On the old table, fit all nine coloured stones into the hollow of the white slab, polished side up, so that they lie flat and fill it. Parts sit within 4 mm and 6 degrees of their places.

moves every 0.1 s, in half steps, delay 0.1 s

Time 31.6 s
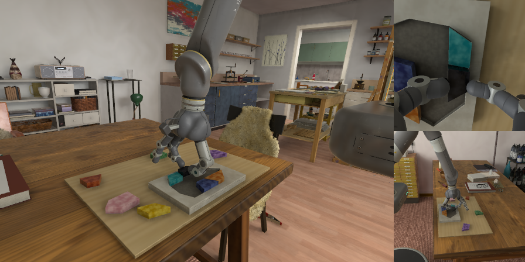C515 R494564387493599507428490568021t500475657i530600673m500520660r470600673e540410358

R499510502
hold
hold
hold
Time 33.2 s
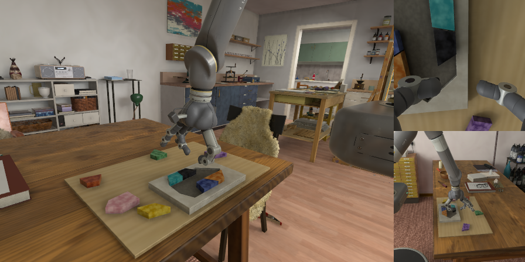C515 R502559403494600506436492577046t500464657i530621660m500533660r470621660e546407365

R551502598498520496500i500504497r500504497
R549504597497520498500
R546510590497520498500
R541516577498518499500
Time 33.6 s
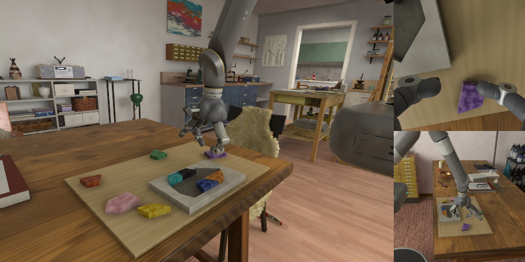C515 R514559424497600504449495586046t500464658i530625656m500533660r470625656e550410377

R529520557498512499500
R520520539500508500500
R510514521
hold
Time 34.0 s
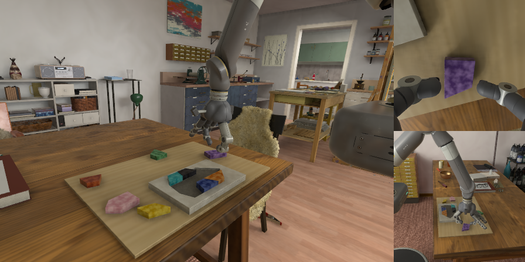C515 R519563433498600503455496589046t500464658i530625657m500533660r470625657e551414384

hold
hold
hold
R500516500
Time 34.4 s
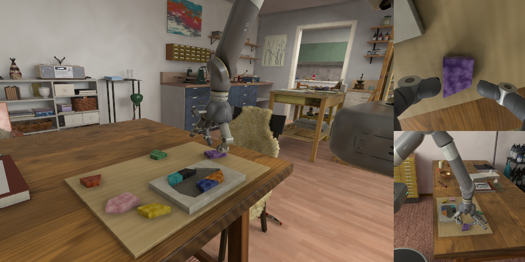C515 R519563433498600504455496589046t500464658i530625657m500533660r470625657e551414384

R499528497
R498526499
R500516500500500500500
hold
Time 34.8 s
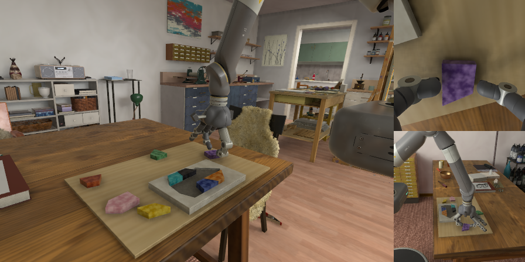C515 R519568433498600504455496589046t500464658i530625657m500533660r470625657e549417386

hold
hold
R500502500t500503500m500496500
R500504500t500504500m500495500
hold
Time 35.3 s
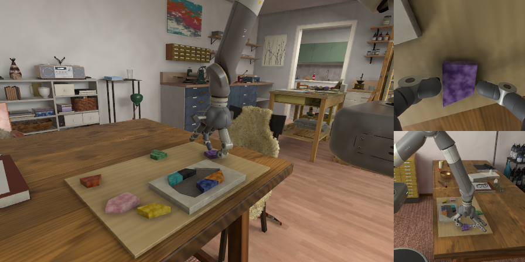C515 R518568433498600504455496589041t500466658i530625657m500530660r470625657e549417386

Rt500506500m500495500
Rt500501500m500499500
Rt500502499i500498502m500497499r500498502
Rt500503499i500494505m500495498r500494505
Ri500491507m500494498r500491507
Ri500492507r500492507
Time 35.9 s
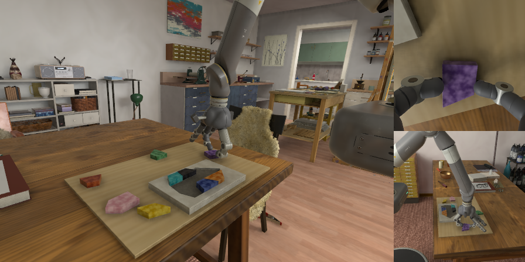C515 R518568433498600504455496589038t500468658i530621660m500529660r470621660e549417386

Ri500492506r500492506
R500498500i500492506r500492506
R500488500i500494504r500494504
R499474497500506500500t500504498i500495503r500495503
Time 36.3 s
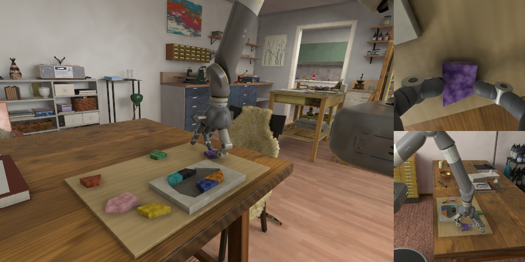C515 R518566433498600504455496589037t500468658i530610668m500528660r470610668e549416385

R498462489500518500500t500505498i500496503m500495498r500496503
R489462466500550500500i500495503r500495503
R482470443498582499500
R478482435498596499500i500499501m500494498r500499501
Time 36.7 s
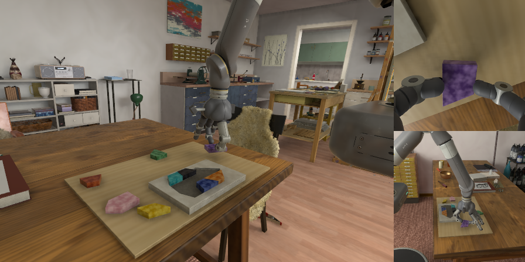C515 R516558426499600504491496599037t500468658i530605672m500528660r470605672e547411374

R479496434501600498500i500498501r500498501
R479502436501600498500
R479502434500598500500i500501499r500501499
R479502436500598500500i500499500r500499500
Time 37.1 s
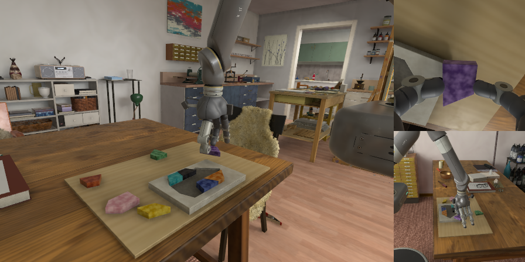C515 R512557413502600503555496583037t500468658i530603673m500528660r470603673e539411357

R480504435500598500500
R479504436500598500500
R479502436500598500500i500496502r500496502
R480502435500598500500
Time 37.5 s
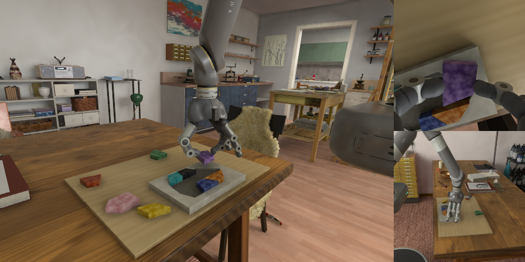C515 R507558397504600501599496512037t500468658i530602673m500528660r470602673e532413340

R480502435500598500500
R482506443498590499500i500497501r500497501
R485508450498578499500
R489510462500558500500
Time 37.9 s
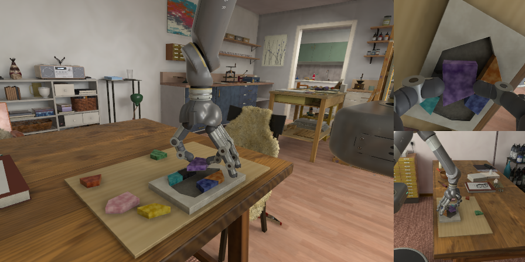C515 R503558385504600498587496452037t500468658i530598675m500528660r470598675e529418325

R493508474500538500500
R496506488500520500500
hold
hold
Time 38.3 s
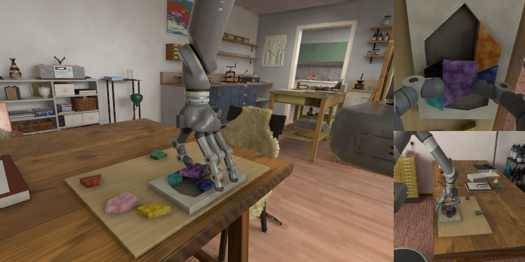C515 R502559380503600498572496431037t500468658i530597675m500528660r470597675e528420320

R502502501499498502500
hold
hold
R500504500500498500500
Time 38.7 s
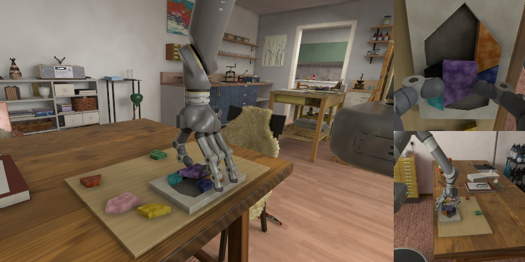C515 R502559380502600497572496431037t500468658i530597675m500528660r470597675e528420321

R502510501
R502516501
R500520500
R500518500
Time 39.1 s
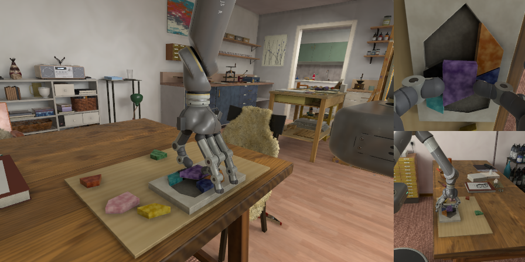C515 R502561381503600497573496432037t500468658i530597675m500528660r470597675e527421321

R500514500
hold
hold
hold
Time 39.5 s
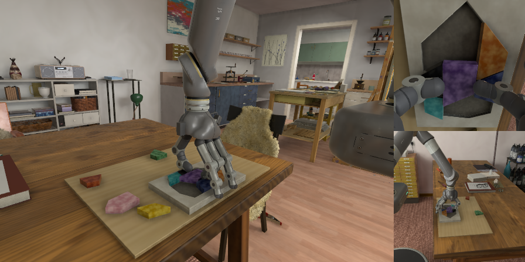C515 R502564380503600497573496432037t500469658i530597675m500529660r470597675e526422322

Rt500503499m500495498
Rt500501500m500498500
R500500500t500499500m500501500
R502496501t500498500m500502500
R502486501i500502499r500502499
R498480499500498500500i500514492r500514492
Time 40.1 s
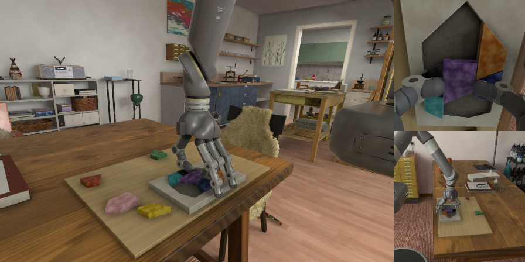C515 R502562381502600497573496432039t500467658i530597675m500530660r470597675e527421321

R487484498500484500500i500517490r500517490
R472492499500468500500i500516490r500516490
R455498499501446498500i500513491r500513491
R437500497500426500500i500511492r500511492
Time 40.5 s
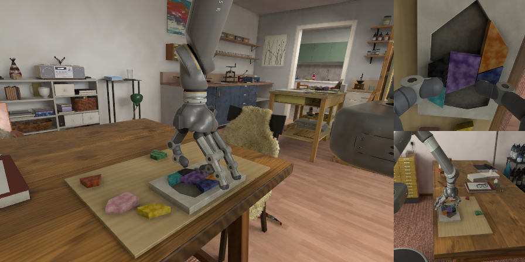C515 R496559380503600498588496452040t500467658i530616664m500530660r470616664e528420322

R425502494500412500500i500508493r500508493
R420502495500404500500i500505496r500505496
R415502495500400500500
R415502495499398502500
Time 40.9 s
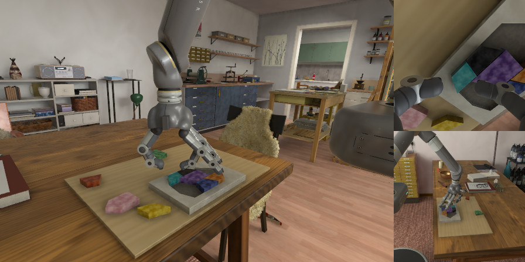C515 R481559379505600500599495513040t500467658i530624657m500530660r470624657e525422328

R415502495499398502500
R415502495501400503500
R415502495501400503500
R415502495499400502500
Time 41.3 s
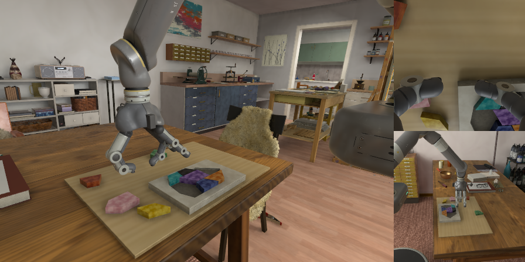C515 R459559378503600504551496586040t500467658i530625657m500530660r470625657e521427336

R417502496499400502500
R417504496499400502500
R424510496499408502500
R435516498499422502500
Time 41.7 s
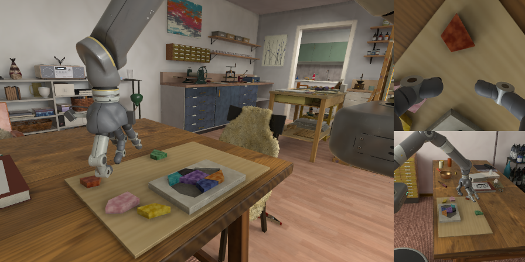C515 R441560377500600504478496597040t500467658i530625657m500530660r470625657e516435345

R452520497499440502500
R468520498499460502500
R484514499501480503500
R496506499
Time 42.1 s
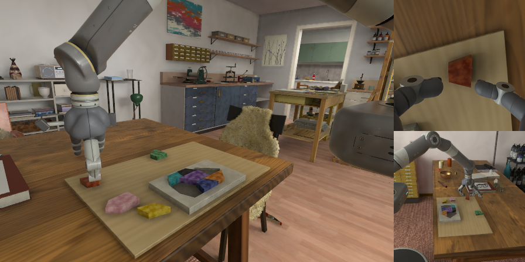C515 R433563377498600503447496585040t500467658i530625657m500530660r470625657e513442349

hold
hold
R502516501
R500528500
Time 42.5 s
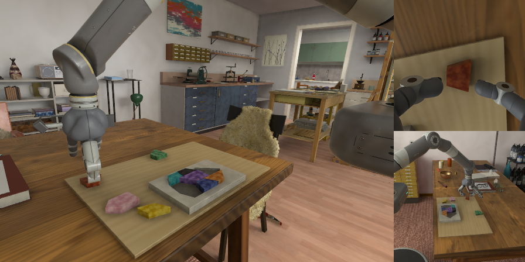C515 R433564377498600503447496585040t500467658i530625657m500530660r470625657e513442349

R500526500
R500514500
R502506501
hold
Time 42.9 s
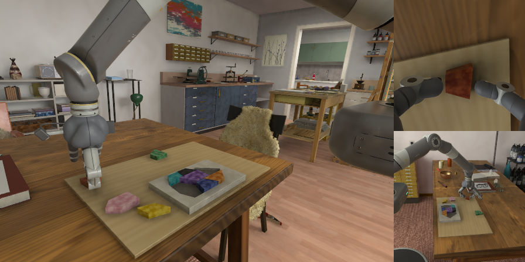C515 R433568377498600503447496585040t500467658i530625657m500530660r470625657e512444349

hold
R500502500
Rt500505500m500495500
R500504500t500506500
Rm500495500
Rt500504500m500495500
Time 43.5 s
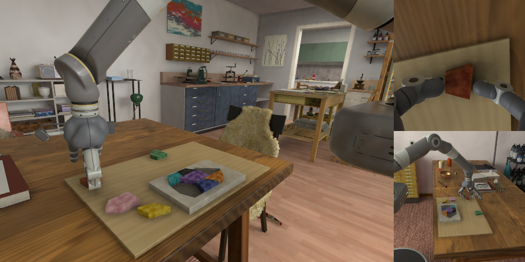C515 R433568377498600503447496585032t500471658i530625657m500526660r470625657e512444349

Rt500498500m500498500
Rt500499499i500499501m500497498r500499501
Rt500501498i500495504m500495497r500495504
Ri500492507r500492507
Rt500503499i500492507m500496499r500492507
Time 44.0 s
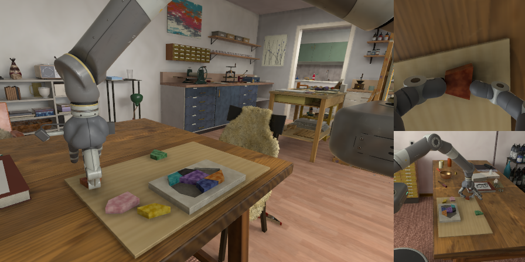C515 R433568377498600503447496585029t500471657i530619662m500523659r470619662e512444349

Ri500492506r500492506
Ri500494505r500494505
R500496500t500503499i500495504m500496499r500495504
R503488499i500495504r500495504
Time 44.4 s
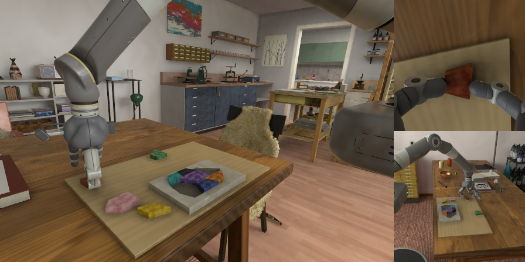C515 R433567377498600503447496585029t500471657i530612667m500523660r470612667e512444349

R508474498t500504499i500498502r500498502
R519464496500498500500
R554462490500494500500
R592468483500490500500
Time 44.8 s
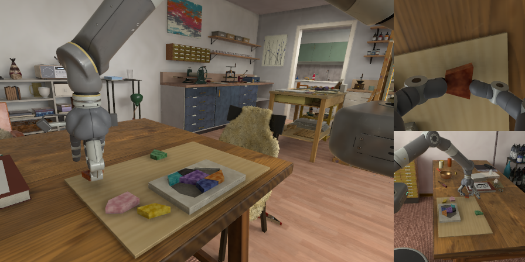C515 R439560376497600503446496584028t500472658i530609670m500524660r470609670e517435348

R611480479500488500500e559410483
R615494477499488497500
R613504476499488497500
R614504479499486497500
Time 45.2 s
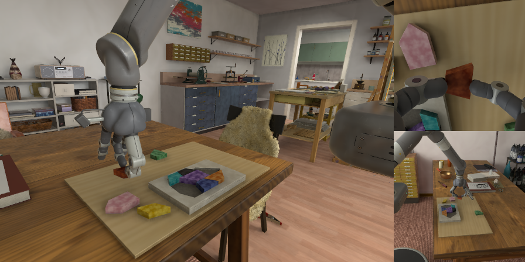C515 R464558371497600503438495578028t500472658i530609670m500524660r470609670e529417346

R616502480499486497500
R614502479499488497500
R604504479499490497500
R592506483499490497500
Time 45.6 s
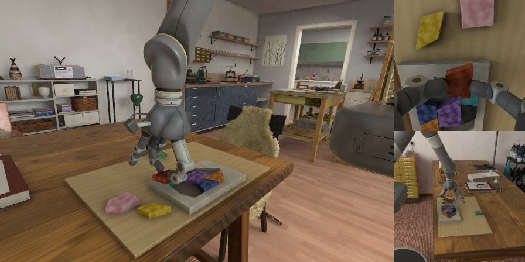C515 R488558366497600503431496572028t500472658i530609670m500524660r470609670e540407345

R570510488499492497500
R549510491500496500500
R525506495500498500500
R508504498
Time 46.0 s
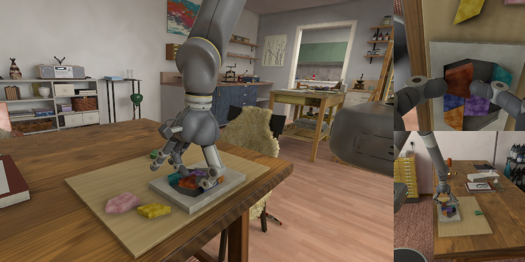C515 R500559364496600503428495569028t500472658i530609670m500524660r470609670e545404346

R499504502499500497500
hold
R500502500
hold
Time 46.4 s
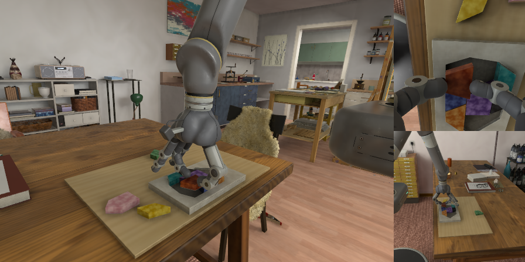C515 R500559364497600503428496569028t500472658i530609670m500524660r470609670e544404346

R500504500t500502499i500503498r500503498
R498508499i500504497m500496499r500504497
R498514499i500505496r500505496
R500518500i500505496m500497499r500505496
R500520500t500501500i500506496r500506496
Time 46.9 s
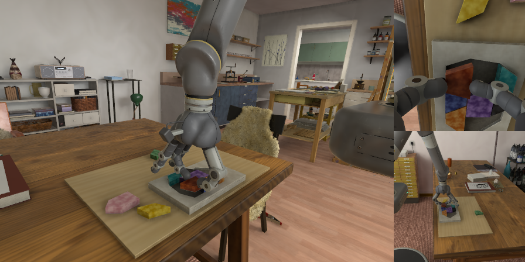C515 R500562364498600503428496569028t500472658i530610669m500524661r470610669e542405346

R500518500i500507495r500507495
R501514498i500506495r500506495
R502510497
Rt500502499i500502498m500498499r500502498
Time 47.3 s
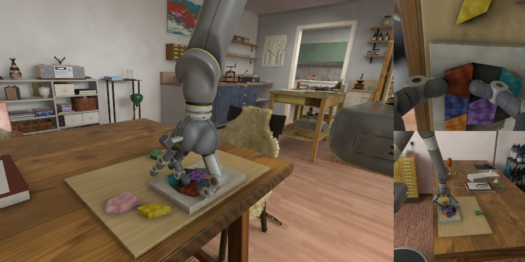C515 R500565364498600503428496569028t500472658i530614666m500523660r470614666e540407347

hold
hold
R500504500t500501500i500503498m500499500r500503498
Rt500500501i500501500m500499500r500501500
Rt500498500m500501500
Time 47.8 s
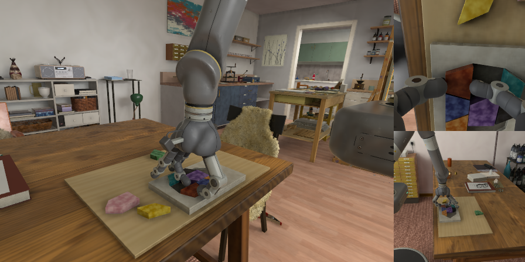C515 R500565363497600503428496569029t500472658i530613667m500524660r470613667e540407347

R500500500m500502500
R500490500t500498500
R498478499500502500500t500500499i500502499m500502500r500502499
R489476491501506503500t500501500i500507495r500507495
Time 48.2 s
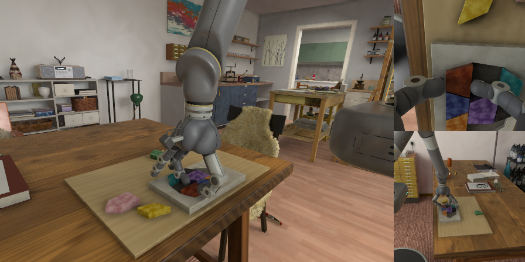C515 R500562363497600503428496569032t500470658i530614666m500525660r470614666e542405346

R474480481502510504500i500509493m500501500r500509493
R454490468505518503500i500507494r500508494
R438500455505524503500i500505495r500505495
R435510450505526503500r500503497
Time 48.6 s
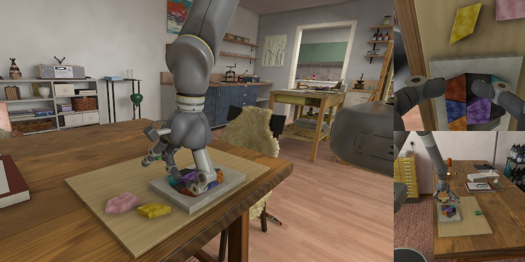C515 R488559355495600506440492580032t500471658i530620661m500526660r470622659e541406337

R437516454507524504500i500505496r500503498
R450520463505520503500i500505496
R466522475503514502500
R483514489i500503497
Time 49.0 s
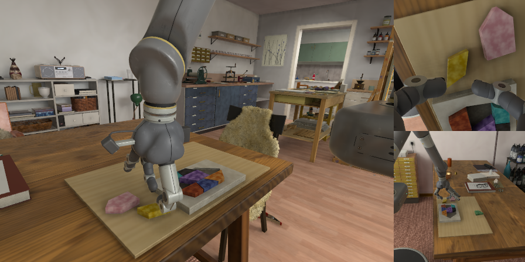C515 R479563348495599510451489586032t500471658i530623658m500526660r470624658e534413326

R495504497501502503500r500502498
hold
R502502501
hold
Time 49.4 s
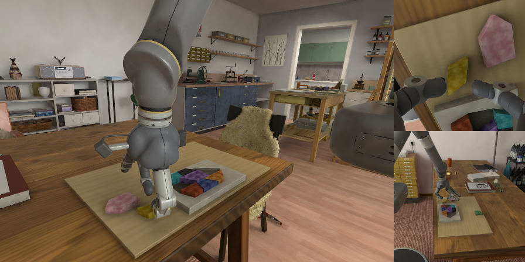C515 R478563348494599511452488587032t500471658i530625657m500526660r470623659e534413325

hold
R502516501
R500528500
R500526500
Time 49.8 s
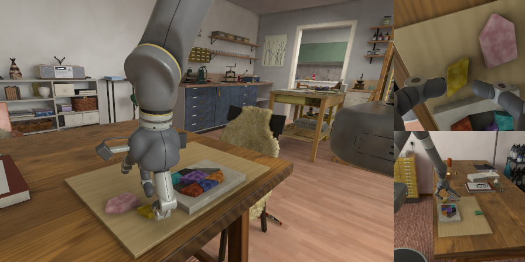C515 R478567348494599511452488587032t500471658i530625657m500526660r470623659e532415325

R500516500
hold
hold
hold
Rt500504500m500495500r500502498
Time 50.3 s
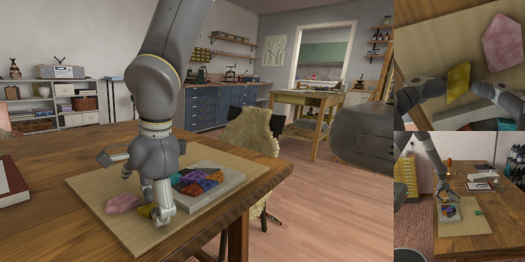C515 R478568348494599511452488587032t500471658i530625657m500526660r470623659e531416325

R500504500t500505500
Rm500495500
Rt500504500m500495500r500502498
Rm500495500
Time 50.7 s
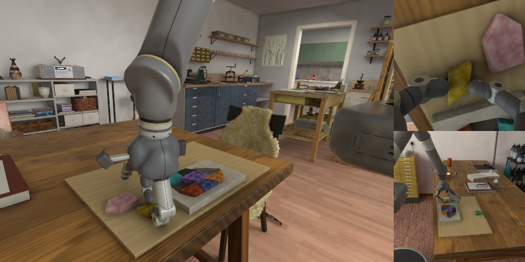C515 R478568348494599511452488587022t500476658i530625657m500521661r470622660e531416325

Rt500499499i500499501m500497498r500502498
Rt500501498i500493506m500495497r500498501
Rr500495504
Rt500503498i500492506m500495498r500494505
Rt500503499i500492506r500496503
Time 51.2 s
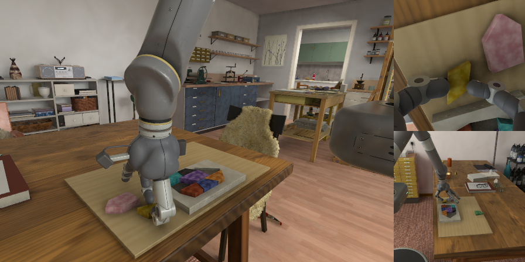C515 R478568348494599511452488587021t500475657i530617663m500520660r470614666e531416325

R502496501i500492506r500498502
R502488501i500492505r500498501
R504474505i500492505r500498501
R508462517500498500500i500492505
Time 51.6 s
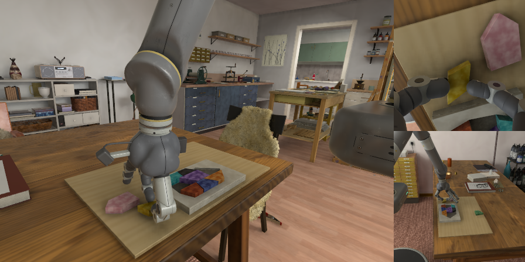C515 R479565349494599511452488587021t500475657i530608669m500520660r470609670e533414326

R525460550498490499500i500492504
R541468584498484499500
R550484599498482499500
R550496599498482499500
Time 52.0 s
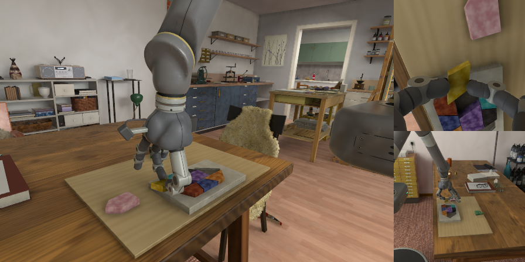C515 R487558364493599509443489581021t500475658i530600673m500520660r470606672e540407338

R548502598499482497500
R547502597499482497500
R545506589498484499500
R540508578498486499500
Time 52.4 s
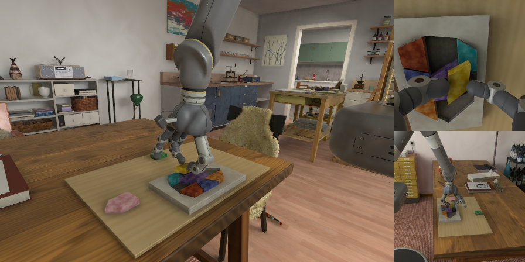C515 R497558385493600507432490573021t500475658i530600673m500520660r470606672e545405355

R528508559499490497500
R518508538501494498500
R510506518
R504502505500500500500
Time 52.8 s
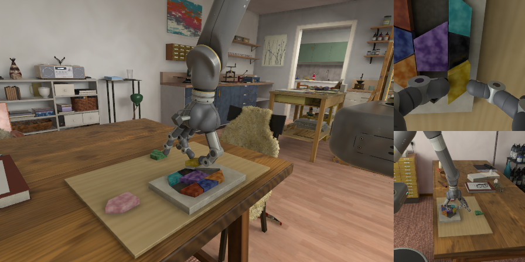C515 R502559394494600507428491569021t500475658i530600673m500520660r470606672e547406362

hold
R500502500500500500500
hold
hold
R499506502498500499500
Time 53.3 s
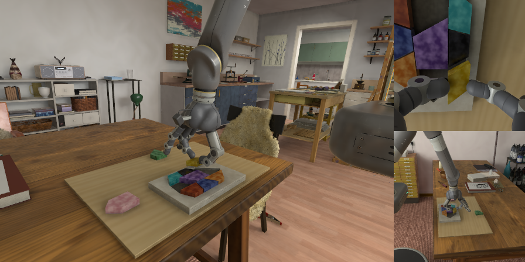C515 R502559395494600506428491569021t500475658i530600673m500520660r470606672e547406362

R497510501497500498500
R499516502
R500520500
R499520497
